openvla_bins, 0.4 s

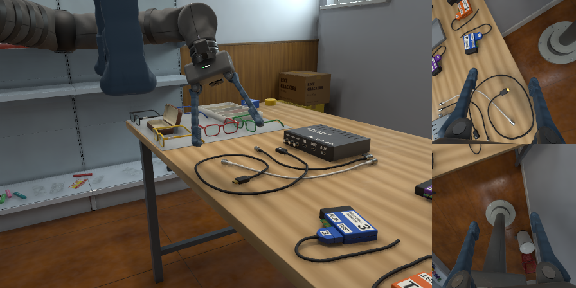R -81 -62 286, 3 95 30, 34 27 -90, 124. L 23 -26 719, 27 95 -13, -93 29 23, 124. Camera 334, -3 -95 -30

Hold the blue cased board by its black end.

128 128 128 128 128 128 255 151 139 101 132 131 132 255
